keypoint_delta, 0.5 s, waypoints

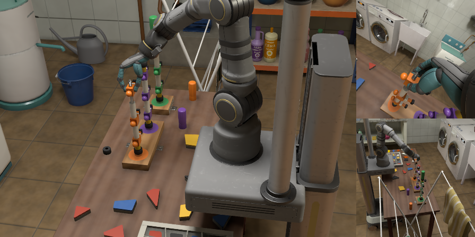R -179 782 1264, -7 94 -34, -98 0 20, 16, tips 12 24 104, 19 53 105, 5 53 105. Base. Camera 1069, -3 58 81, 100 4 0

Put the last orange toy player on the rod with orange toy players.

R501531500485499503513499497t503517494i499492498m500492497 B500500500
